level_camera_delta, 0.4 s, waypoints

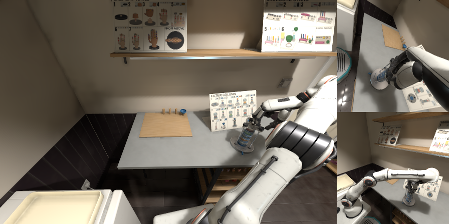R 545 434 481, 0 100 0, -85 -1 52, 19, tips 21 46 177, 33 87 178, 9 87 178, -14 57 93, -30 55 85. Base. Camera 1553, 0 57 82, 100 0 0

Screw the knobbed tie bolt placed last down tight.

R499506499500549500483t501509498i500496499m500497499r500500496l501500496
